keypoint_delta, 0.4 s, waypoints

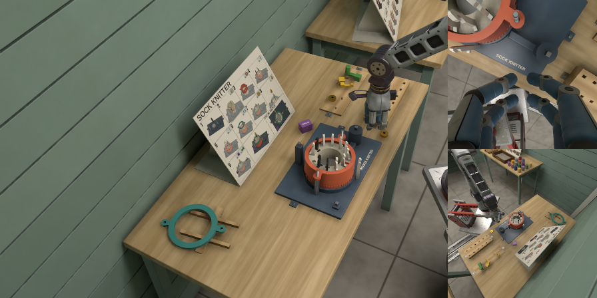R 373 1183 1195, 1 100 1, 3 -1 100, 13, tips 18 -14 146, 18 14 147, -18 14 147, -18 -14 146. Camera 1335, -7 72 69, 99 10 0

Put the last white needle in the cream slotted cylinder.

R454497384491499506506500494i500500500m500500500r500500500
